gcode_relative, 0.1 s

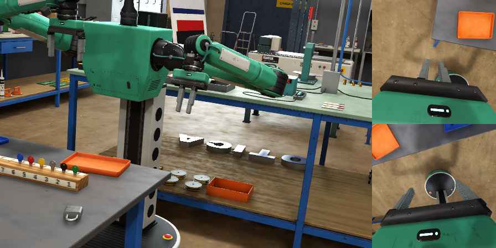R 500 29 291, 0 0 -100, 0 -100 0, 110. L 469 471 176, 36 2 -93, 6 -100 0, 23. Camera 1867 1080 499, -89 -38 -24, -41 91 9

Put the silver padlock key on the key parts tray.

T1 G91 G1 X0.3 Y-0.3 Z-0.1
T2 G91 G1 X1.1 Y0.3 Z-6.4 A0.0 B-2.6 C0.4 S23.3
